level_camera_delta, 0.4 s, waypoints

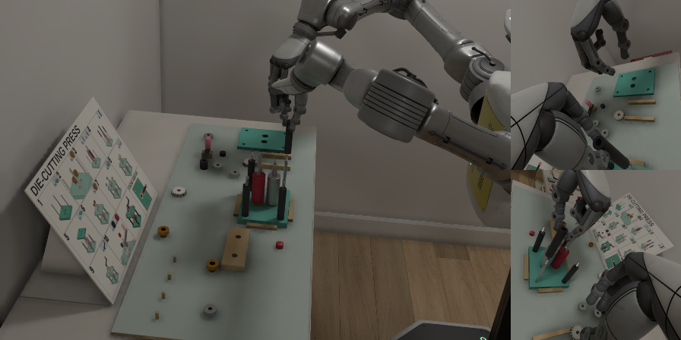R 123 725 1614, -1 100 0, -71 0 -71, 29, tips 15 28 135, 25 73 136, 7 74 135, -11 44 71. L 118 731 1448, 1 100 3, 56 1 -83, 4, tips 16 -36 134, 17 -64 136, 7 -49 68, -11 -46 60. Base. Camera 958, 3 51 86, 100 -5 0

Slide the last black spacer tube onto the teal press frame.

R500500500500500500501t499500500m500499500r500500500 L499506501503500501496t500493498i500508498m500500501r500500500 B500500500
